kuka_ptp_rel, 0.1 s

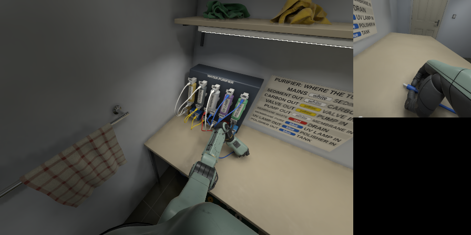R joints 83 43 50 -45 -89 127, -5 -716 -2, -17 -44 -88, -93 36 0, 4, tips 23 38 128, 24 70 131, 8 53 89, -14 48 79. Torso joints 570. Base. Head -54 43. Camera 79 -67 756, 43 -59 -68, -81 -59 0

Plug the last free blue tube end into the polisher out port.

GRIP(0.5)
SET_thumb({thumb_x 0.9, thumb_y 4.3, thumb_z -0.9})
SET_index({index_x 1.0, index_y -3.6, index_z -1.8})
SET_ring({ring_x 0.0, ring_y 0.0, ring_z -1.1})
